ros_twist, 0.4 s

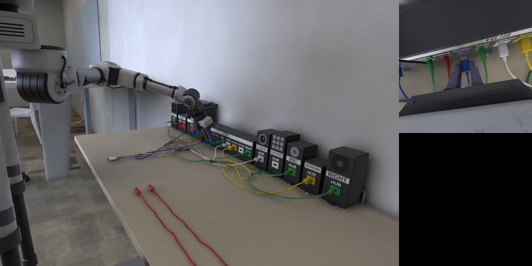R 885 53 57, 51 1 -86, 0 -100 -1, 20. Base. Camera 215 -871 380, 53 81 -25, 84 -54 4

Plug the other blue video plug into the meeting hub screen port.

twist: {linear: {x: 0.024, y: -0.002, z: 0.001}, angular: {x: 0.00, y: 0.00, z: 0.00}}
gripper: {position: 0.000}
cmd_vel: {linear: {x: 0.000, y: 0.000}, angular: {z: 0.000}}
